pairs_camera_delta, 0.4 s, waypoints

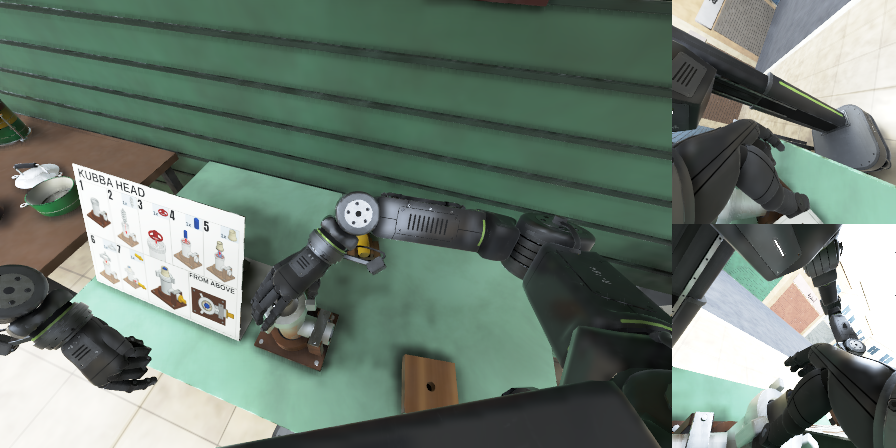R -79 146 455, -29 76 58, -71 24 -67, 81, tips 12 -11 103, 17 89 104, 3 90 105, -11 90 102, -23 87 86. L -323 231 447, 25 42 87, -65 -59 47, 41, tips 12 -3 104, 13 -75 105, 5 -37 62, -8 -34 55, -18 -33 50. Base. Head -8 52. Camera 629, 0 -62 -79

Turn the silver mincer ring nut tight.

R: position x=-41 y=+44 z=-33 rotation rx=-0.2 ry=+0.0 rz=-0.1 thumb thumb_x=+1 thumb_y=+0 thumb_z=+0 index index_x=+0 index_y=+0 index_z=+0 middle middle_x=+0 middle_y=+0 middle_z=+0 ring ring_x=+0 ring_y=+0 ring_z=+0 little little_x=+0 little_y=+2 little_z=+0 | L: position x=+0 y=+0 z=+0 rotation rx=+0.0 ry=-0.1 rz=+0.1 grip=+1 thumb thumb_x=+1 thumb_y=+0 thumb_z=+0 index index_x=+0 index_y=+0 index_z=+0 middle middle_x=+0 middle_y=+0 middle_z=-1 ring ring_x=+0 ring_y=+0 ring_z=+0 little little_x=+0 little_y=+0 little_z=+0
